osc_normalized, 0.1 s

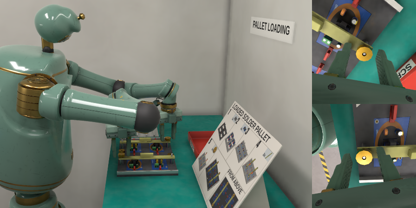R 340 -13 55, 0 0 -100, 100 9 0, 42. L 549 128 55, 0 0 -100, 97 25 0, 42. Base. Camera 262 -1253 611, 16 95 -28, 99 -16 1

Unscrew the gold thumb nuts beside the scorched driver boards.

[-0.005, 0.003, -0.005, 0.000, 0.000, 0.000, 0.24, 0.000, 0.000, 0.000, 0.000, 0.000, 0.000, 0.23, 0.000, 0.000, 0.000]
